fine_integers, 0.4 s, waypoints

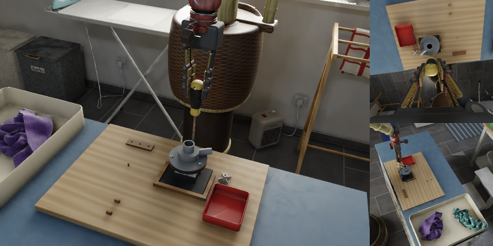R 556 160 295, 4 0 -100, 1 -100 0, 31. Camera 1292 459 759, -74 -33 -59, -44 90 4
55625,16002,29454,-31405,-95,-565,3086

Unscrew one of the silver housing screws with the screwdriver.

55665,16416,29620,-28462,13702,-436,10
